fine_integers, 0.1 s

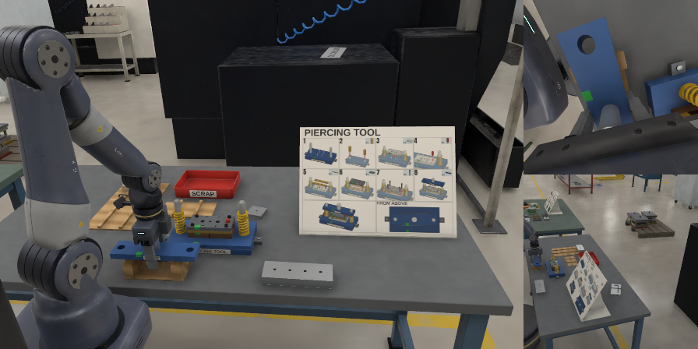R 284 -77 42, 1 1 -100, 100 2 1, 54. Base. Camera -494 -471 650, 89 14 -43, 13 -99 -4
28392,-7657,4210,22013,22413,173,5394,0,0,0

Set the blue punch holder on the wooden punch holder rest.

28423,-7636,3486,22008,22425,178,6994,-2,0,0
